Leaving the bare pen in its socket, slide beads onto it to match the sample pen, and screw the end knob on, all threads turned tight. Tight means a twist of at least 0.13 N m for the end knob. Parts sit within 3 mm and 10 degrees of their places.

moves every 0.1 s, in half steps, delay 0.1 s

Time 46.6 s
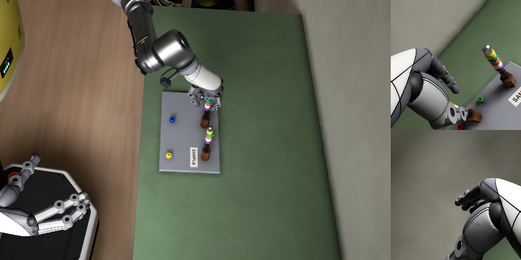C553 R459720384563493577577504437104t509490633i525612635m507613635r489613631e374803375 L535824511501600505402500520014t515471634i517427636m507453579r489456571e473789595

L463516471473474504500e466542482
L465518480472474501500
L467522485472474501500
L470522490473474499500
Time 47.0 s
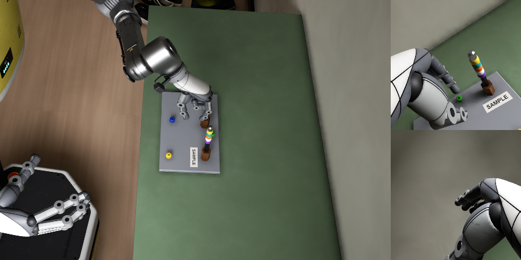C553 R459720384563493577577504437104t509490633i525612635m507613635r489613631e374803375 L527828504500599485400500501015t515471634i517427636m507453580r489456571e465798591

L472522490472476497500
L473522491472476497500
L472524490472474495500
L469528492472474495500
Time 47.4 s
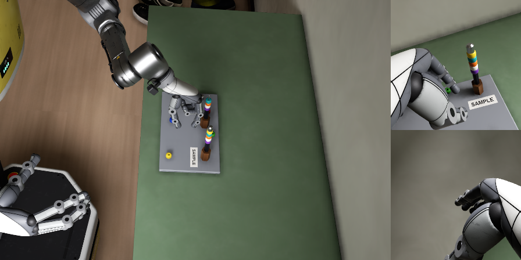C553 R459720384563493577577504437104t509490633i525612635m507613635r489613631e374803375 L522832501506594466401500483015t515471634i517427636m507453580r489456571e453808589

L467532491473474493500e424540487
L466536488473474491500
L460544487474476489500
L456550487476478490500
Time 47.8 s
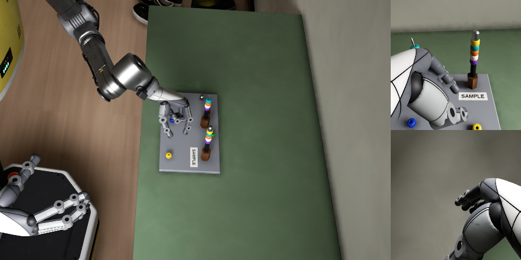C553 R459720384563493577577504437104t509490633i525612635m507613635r489613631e374803375 L516839498518585451406500465015t515471634i517427636m507453580r489456571e437816586

L460546488480480491500
L467538491485486493500
L480524496e467508491
L492510499496498499500e492502499
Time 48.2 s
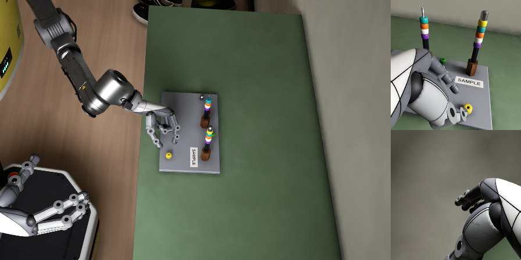C553 R459720383563492577577504437104t509490633i525612635m507613635r489613631e374803375 L509847495529577443411500454015t515471634i517427636m507453580r489456571e419823580

hold
hold
L501504496
L505512491
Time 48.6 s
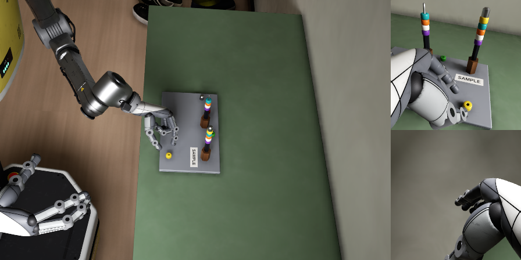C553 R459720384563493577577504437104t509490633i525612635m507613635r489613631e375803375 L509848494530576443411500454015t515471634i517427636m507453580r489456571e418823580

L508518488
L508518488t500499500i500502500
L506518487t501496500i500505500
L504514489i500505500
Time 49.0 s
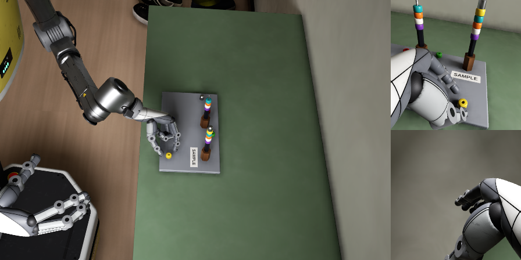C553 R459720383563493577577504437104t509490633i525612635m507613635r489613631e374803375 L511852491530576443411500454014t515471634i517428636m507453580r489456571e419823577

L502508494t501496500i500505500
Lt500497500i500506500
Lt500497500i500506500
Lt501496500i501506500
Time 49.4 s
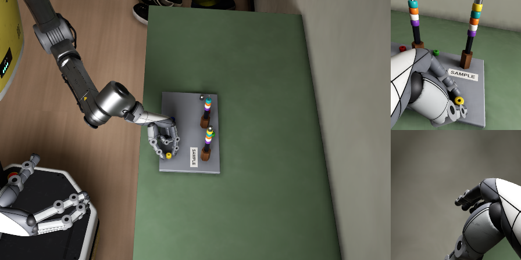C553 R459720384563493577577504437104t509490633i525612635m507613635r489613631e374803375 L511853490530576443411500454006t516467634i517435636m507453580r489456571e419824576

Lt500499500i500503500
Lt500495499i501506498r500500499
L501500504500498500500t501490497i502510496m500500497r500500497
L504488514500494500500t501486496i502512495
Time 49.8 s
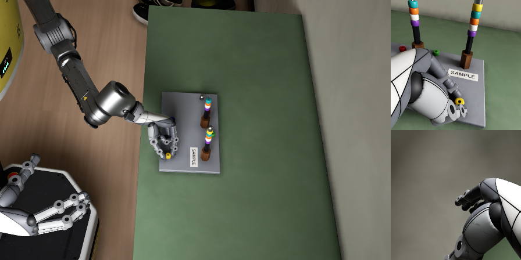C553 R459720384563493577577504437104t509490633i525612635m507613635r489613631e375803375 L512853490530576443411500454004t516467634i517439635m507453579r489456570e419824576

L510472527501488498500t501486496m500500496r500500497e503498503
L519448544501486498500t501490497i501508497m500500497r500500497e512494515
L528430562500488500500t501491498i501507498m500500497r500500497
L533422572500490500500t501490498i501508498m500500497r500500497
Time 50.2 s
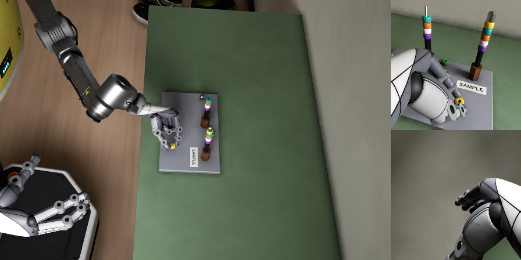C553 R459720383563492577577504437104t509490633i525612635m507613635r489613631e374803375 L516844499535576445416500446004t516465634i517438635m507453575r489456566e421823579

L536420575500488500500t501489497i502510497m500500497r500499497
L538420576500488500500t501488497i502512496m500500497r500499497e534484530
L542422575502486501500t501487496i502513495m500500497r500499497e543482529
L548424569502482501500t501487496m500500497r500499498e548484514
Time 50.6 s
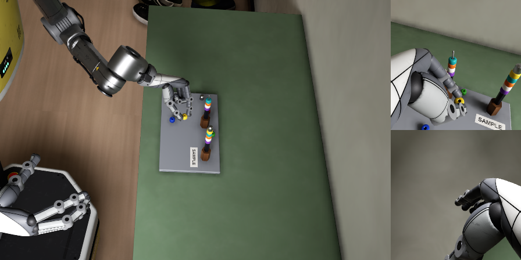C553 R459720384563492577577504437104t509490633i525612635m507613635r489613631e374803375 L523830513538576448420500440003t516465634i517438636m507453571r489455563e425821584

L554428560500480500500t501487496m500499497e553486499
L549442544500482500500t501487496r500498499e549488491
L539460528501486498500e540490488
L521478513501492498500t501489497i502510497
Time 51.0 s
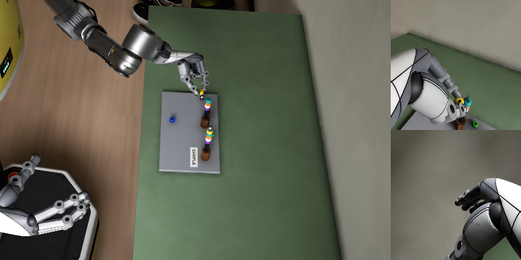C553 R459720383563493577577504437104t509490633i525612635m507613635r489613631e374803375 L534816524545576454428500430004t516465634i517438635m507452568r489453560e436817585

Lt501493498i501507498
Lt501494498i501505498m500500501r500501501
Li501506498m500500502r500501502
L499500502r500501502
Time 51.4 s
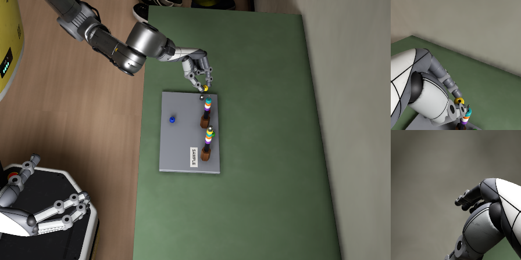C553 R459720384563492577577504437104t509490633i525612635m507613635r489613631e374803375 L535815525546576454429500429005t516465634i517438635m507452569r489454561e437817585

Lm500501502
hold
L499500502
hold
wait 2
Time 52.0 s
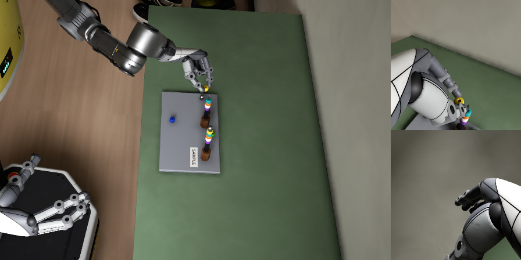C553 R459720384563493577577504437104t509490633i525612635m507613635r489613631e374803375 L535815525546576454429500429004t516465634i518438636m507453571r489454562e437817585

L504498493
L511498485
L512500483
L511500487
L507502492
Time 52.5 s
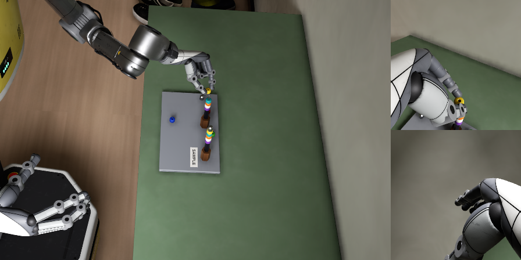C553 R459720383563493577577504437104t509490633i525612635m507613635r489613631e374803375 L537816522546576454429500429004t516465634i518438636m507453571r489454562e439817582

L501504498
L497506501
L497508503
L497510501
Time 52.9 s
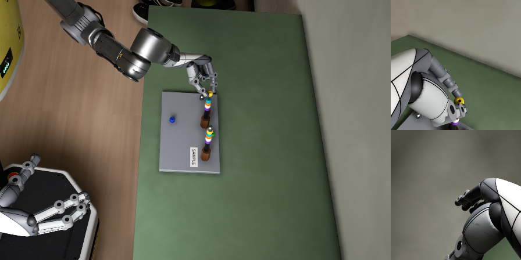C553 R459720384563493577577504437104t509490633i525612635m507613635r489613631e374803375 L538817521546576454429500429004t516465634i518438636m507453571r489454562e439817581

L499512502
L499516502
L499520504
L497514503
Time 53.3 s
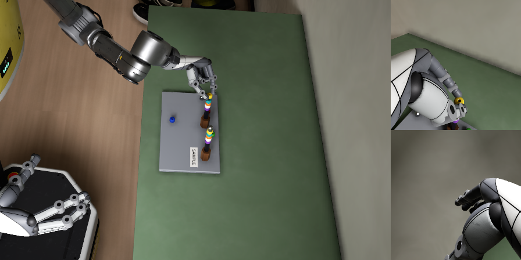C553 R459720383563493577577504437104t509490633i525612635m507613635r489613631e374803375 L538820521546576454429500429004t516465634i518438636m507453571r489454562e438818581

hold
hold
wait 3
L497496503e507496504
hold
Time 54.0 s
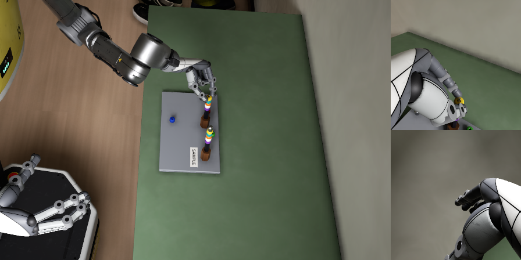C553 R459720384563493577577504437104t509490633i525612635m507613635r489613631e374803375 L538821521546576454429500429004t516465634i518438636m507453571r489454562e438818581

hold
L499498502
hold
Lt501495499i500505499r500500501
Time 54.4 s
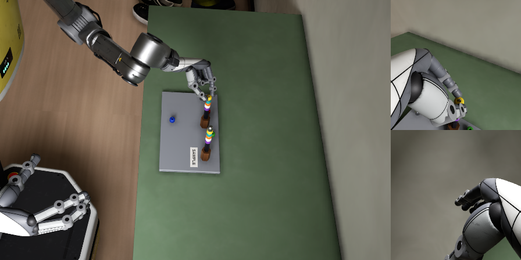C553 R459720384563493577577504437104t509490633i525612635m507613635r489613631e374803375 L538821521546576454429500429004t516465634i518438636m507453571r489454562e438817582

Lt500498500i500502500r500500501
Lt500501500i500500499r500500499
Li500500499r500500499
Lt500501500i500499500
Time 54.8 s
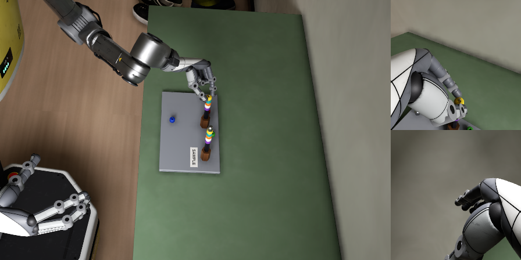C553 R459720384563493577577504437104t509490633i525612635m507613635r489613631e374803375 L538821521546576454429500429006t516467634i517437635m507453571r489454563e438817582

Li500498500
Lt500503500i500497500
Lt500504500i500496500
Li499494500m500500502r500501503
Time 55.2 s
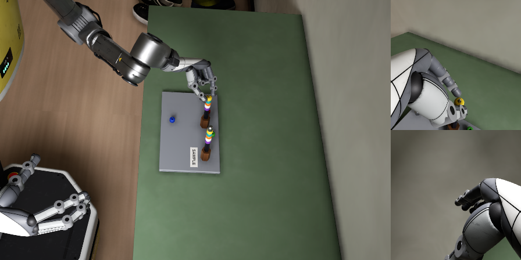C553 R459720384563493577577504437104t509490633i525612635m507613635r489613631e374803375 L538821521546576454429500429009t515469634i517434635m507453571r489454562e438817582

Lt500501500i499496500m500501506r500501506
Lt500499500r500502507
L496492505503506503500t500501500i500497500m499500505r500501505
L492486510506514506500t500501500i500498500
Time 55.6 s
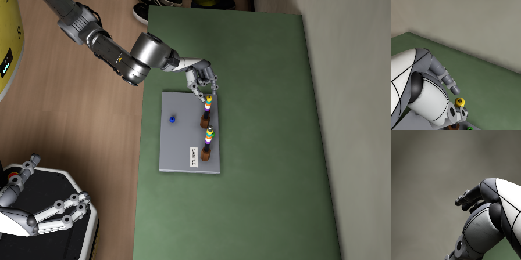C553 R459720384563493577577504437104t509490633i525612635m507613635r489613631e374803375 L538821521545577454429500429013t515470634i517429635m507454577r489456569e438817582

L491484514510522508500m500500502r500500501
L492486516511526510500m500500502r500500501
L496490520513530511500
L500492519514530509500
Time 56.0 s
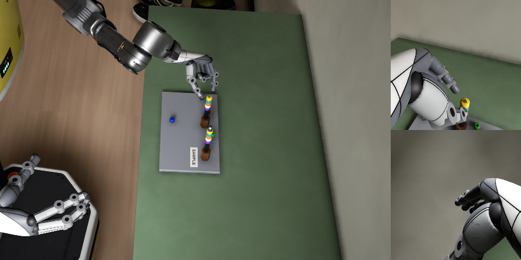C553 R459720384563493577577504437104t509490633i525612635m507613635r489613631e374803375 L536818523533582454419500442015t515471634i517427635m507454580r489456571e441814588

L502494518516530510500e531460553
L502494518516530510500
L504494520515530507500
L505494523515528505500
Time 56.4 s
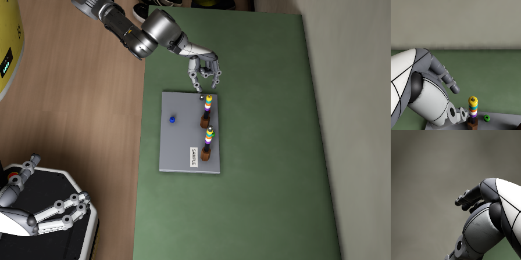C553 R459720384563492577577504437104t509490633i525612635m507613635r489613631e374803375 L536818527518589458408500461015t515471634i517427635m507453580r489456571e447806598

L506494527511524504500
L505494529508516503500
L504494520504508501500
hold
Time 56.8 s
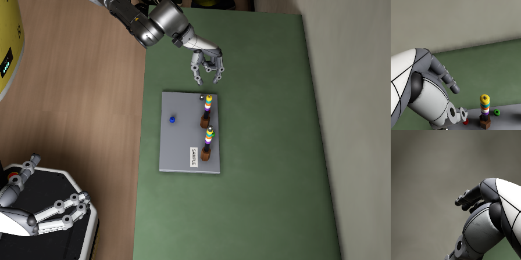C553 R459720384563493577577504437104t509490633i525612635m507613635r489613631e374803375 L537817532510592463403500475015t515471634i517427635m507453580r489456571e450799606

hold
L497500501
hold
hold
hold
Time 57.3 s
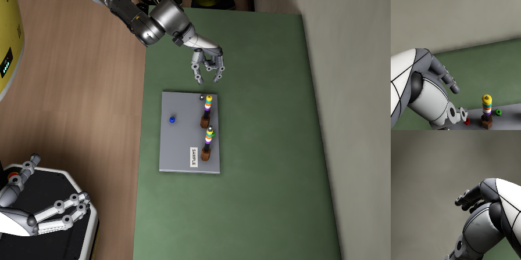C553 R459720384563493577577504437104t509490633i525612635m507613635r489613631e374803375 L537817532509593463403500475015t515471634i517427635m507453580r489456571e450798607

L497500501
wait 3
Lt500501500i500498500m500500501
Lt498509502i500488502m499499512
Lt496523502i501476502m499487534
Lt495532499i505469499m498456549
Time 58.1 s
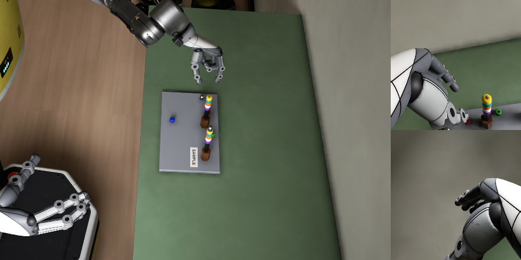C553 R459720384563493577577504437104t509490633i525612635m507613635r489613631e374803375 L537817532509593463403500475033t513482636i517413638m506452597r489456571e450799607

Lt496528497i508476498m500444540
Lm501453518
Li504494498m502473502
hold
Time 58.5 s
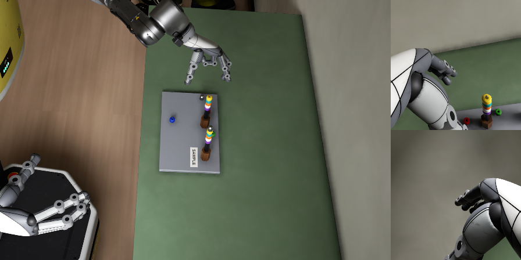C553 R459720384563493577577504437104t509490633i525612635m507613635r489613631e374803375 L537817532509593463403500475101t509509633i525389635m506395636r489456571e450799607

hold
L499502504502502501500t501495501i500500499m500505500
L498506506504506501500t501492500i500503499m500509500
L497512508504510501500t502490500i500505499m500511500
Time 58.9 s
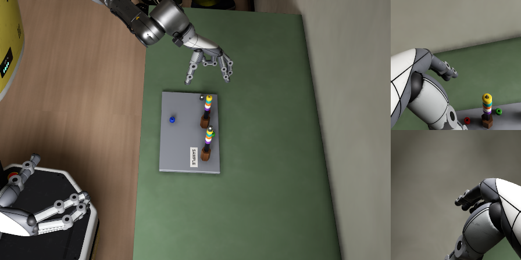C553 R459720384563493577577504437104t509490633i525612635m507613635r489613631e374803375 L537818533508593465403500477095t510504634i525394637m507393635r489456571e450798607

L499516510506512500500t502490500i500506499m500511500
L498520512508512501500t502490500i501507499m500511500
L498522512508514501500t502490500i501509500m500511500
L498524512508516501500t502490500i500510500m500511500
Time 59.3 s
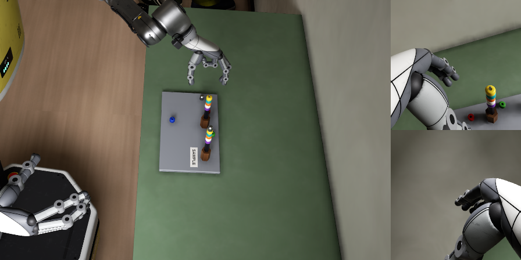C553 R459720384563493577577504437104t509490633i525612635m507613635r489613631e374803375 L537823535504595469401500486070t512492634i526404635m507407635r489456571e450796610

L498524512508516501500t502489500i500510500m500510500
L498524512510516501500t502489500i500510500m500510500
L500524513510516501500t502490500i500510500m500511500
L500524513509516499500t501491500i500511500m500510500e505482516
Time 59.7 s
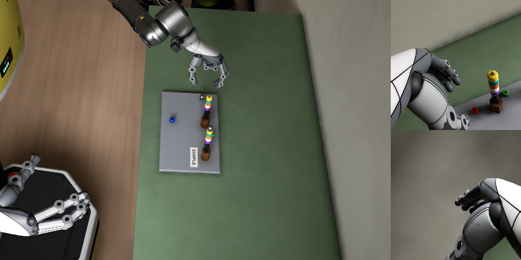C553 R459720384563493577577504437104t509490633i525612635m507613635r489613631e374803375 L537827537501597475400500497046t514480634i526415636m507419635r489456571e450794612

L498524512509518499500t501493500i500510500m500505500e503484516
L497524514509518499500t500498500i500505500m500503500e502486511
L498524512509516499500t500498500i500503500
L498524512509516499500i500502500m500502500
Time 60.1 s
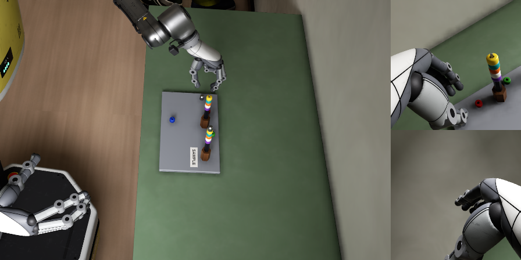C553 R459720384563493577577504437104t509490633i525612635m507613635r489613631e374803375 L537833540498598482400500509030t515473634i526426636m507427635r489456571e451791615

L498524512509516499500t500501500m500501500
L496524511509516499500t499500500
L496526511509516497500t500499500m500499500
L497524514509516497500
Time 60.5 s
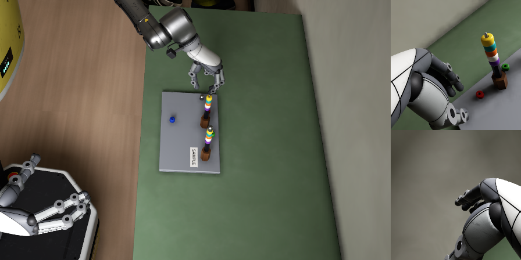C553 R459720384563493577577504437104t509490633i525612635m507613635r489613631e374803375 L537838542497599489402500521028t515473634i526428636m507428635r489456571e451789617

L497524514509516497500
L498524512508516496500
L497524509508516496500
L497520509507514498500
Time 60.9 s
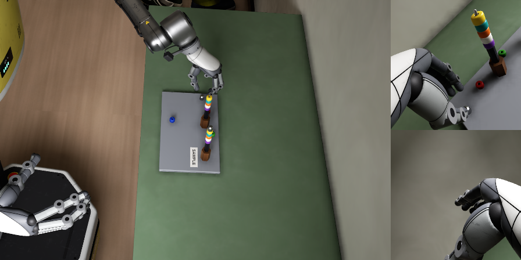C553 R459720384563493577577504437104t509490633i525612635m507613635r489613631e374803375 L537844545499600496405500532028t515471634i526428636m507427635r489456571e451788618

L497516508505510497500
L497512508504508499500
L496506505503506499500
L499502504
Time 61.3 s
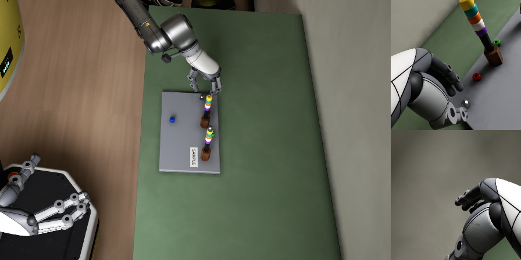C553 R459720384563493577577504437104t509490633i525612635m507613635r489613631e374803375 L536847546500600500408500539028t515471634i526428636m507427635r489456571e451787619

hold
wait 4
L500496500
hold
hold
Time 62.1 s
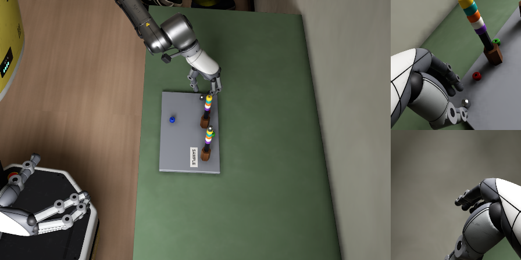C553 R459720384563493577577504437104t509490633i525612635m507613635r489613631e374803375 L537848546500600500408500540028t515471634i526428636m507427635r489456571e451787619

hold
L498506499
L498514499
L497518501
L497516501t500499500i500502500m500502500
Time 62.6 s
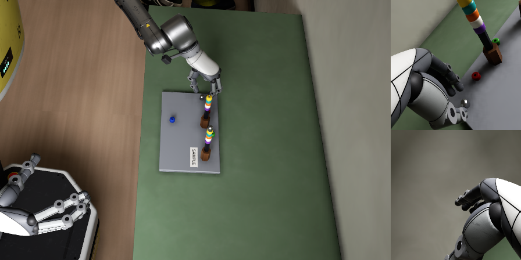C553 R459720384563493577577504437104t509490633i525612635m507613635r489613631e374803375 L537849546500600500408500540028t515471634i526428636m507427635r489456571e451788618

L498514499t501496500i500505500m500505500
L498514499i500506500m500505500
Lt501496500i500506500m500505500
L497502501t500497500i500506500m500505500
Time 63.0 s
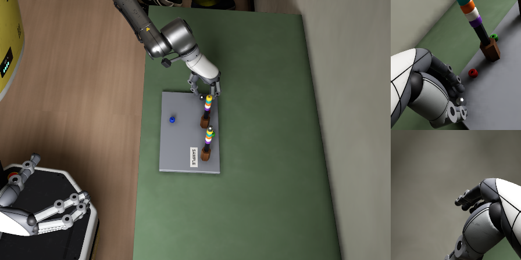C553 R459720384563493577577504437104t509490633i525612635m507613635r489613631e374803375 L537852546500600500408500540020t515468634i526432636m507431635r489456571e450789617

Lt500497501i500506500m500505500
Lt500497501i500506500m500505500
Lt501496500i500506500m500505500
Lt501494500i500506500m500505500
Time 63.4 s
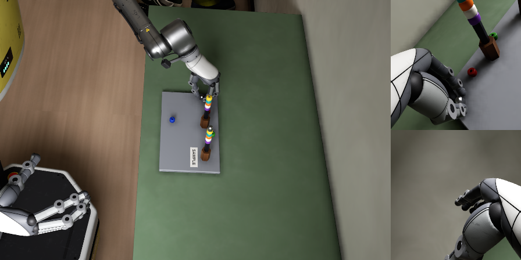C553 R459720384563493577577504437104t509490633i525612635m507613635r489613631e374803375 L537853546500600500408500540009t516464635i526440636m507438635r489456571e450790617

L498496499t500498499i499502499
L500482494500494500500t501493498i499503498m500502498
L503462486500486500500t501488496i498505497m500504497r500500497
L507434473500476500500t502484495i498507497m500505497
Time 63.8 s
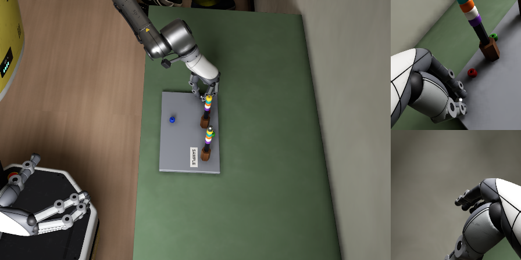C553 R459720384563493577577504437104t509490633i525612635m507613635r489613631e374803375 L537851545500600500407500537006t516463635i526442636m507440635r489456571e451790616

L509414461500472500500t501486495r500500497e537502470
L512406453502470501500t501487496m499506497r500500497e548498463
L512404451502472501500t501487496r500500497e555496455
L510404451502474501500t501487496r500500497e557494450
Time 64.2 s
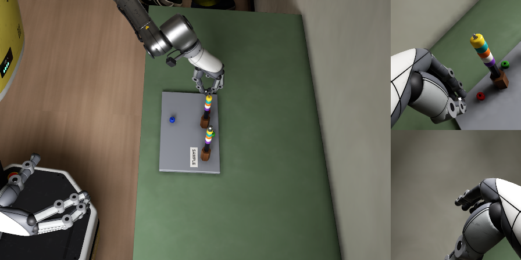C553 R459720384563493577577504437104t509490633i525612635m507613635r489613631e374803375 L539836538500600500402500520004t517462634i526442635m507440635r489456567e456790612

L509408454500476500500t501487496r500499497e558492448
L508426465500480500500t501487496r500499497
L506446477502486501500t501487496r500499497
L504470489502492501500t500488496r500499498
